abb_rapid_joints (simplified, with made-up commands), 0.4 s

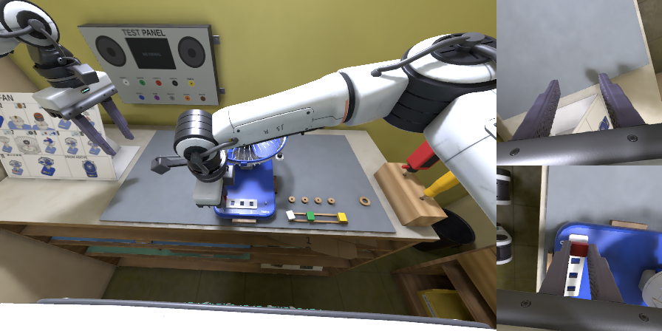R joints 101 -3 -103 96 -90 77 9, 378 86 75, 16 0 -99, 99 0 16, 24. L joints 120 59 -116 88 -75 91 -79, 486 382 177, 0 0 -100, -97 25 0, 58. Torso joints 353. Camera 148 3 489, 65 3 -76, 4 -100 0
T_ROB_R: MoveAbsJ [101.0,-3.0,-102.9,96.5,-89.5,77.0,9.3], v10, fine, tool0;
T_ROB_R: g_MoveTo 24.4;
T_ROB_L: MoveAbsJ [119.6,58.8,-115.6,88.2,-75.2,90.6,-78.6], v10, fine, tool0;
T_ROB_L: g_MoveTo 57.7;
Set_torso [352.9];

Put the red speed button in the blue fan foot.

T_ROB_R: MoveAbsJ [100.0,-3.2,-103.9,96.3,-90.6,76.2,9.6], v30, fine, tool0;
T_ROB_R: g_MoveTo 0.0;
T_ROB_L: MoveAbsJ [119.5,58.7,-115.6,88.2,-75.2,90.6,-78.6], v10, fine, tool0;
T_ROB_L: g_MoveTo 58.3;
